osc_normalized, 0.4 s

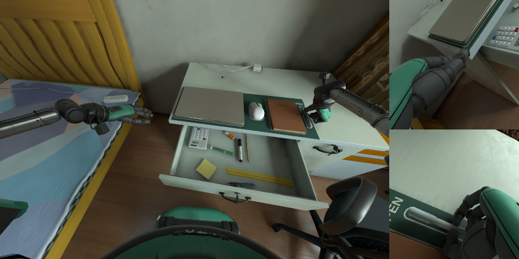R 623 -526 756, 29 16 -94, -16 -96 -21, 0, tips 19 36 106, 20 55 107, 7 45 63, -11 43 56, -22 42 51. L 465 285 819, 8 -5 -100, -82 57 -10, 27, tips 69 -87 87, 32 -125 114, 6 -134 119, -20 -126 113, -44 -106 98. Base. Head 4 46. Camera 144 5 1261, 58 5 -81, 7 -100 -1

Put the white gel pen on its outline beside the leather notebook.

[0.000, 0.003, -0.021, 0.000, 0.000, 0.000, 0.99, 0.000, 0.000, 0.000, 0.000, 0.000, 0.000, 0.000, 0.000, 0.000, 0.000, 0.000, 0.000, 0.000, 0.000, 0.000, 0.000, 0.000, 0.000, 0.000, 0.000, 0.000, 0.43, 0.000, 0.000, 0.000, 0.000, 0.000, 0.000, 0.000, 0.000, 0.000, 0.000, 0.000, 0.000, 0.000, 0.000, 0.000, 0.000, 0.000, 0.000, 0.000, 0.000]
